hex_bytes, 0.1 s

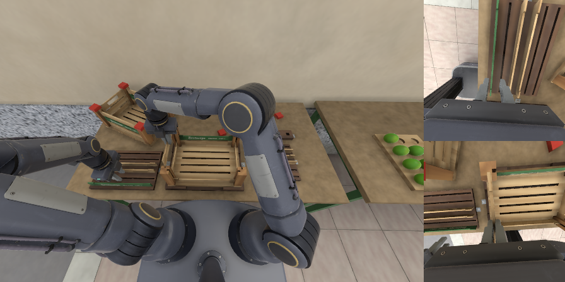R -187 529 353, 1 100 -5, 100 -1 0, 5. L -396 616 235, 0 100 -1, 2 1 100, 24. Base. Camera 746, 0 83 56, 100 0 0

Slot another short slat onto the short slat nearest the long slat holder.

8097F0811800800800FFF800800800800800800C92800800800
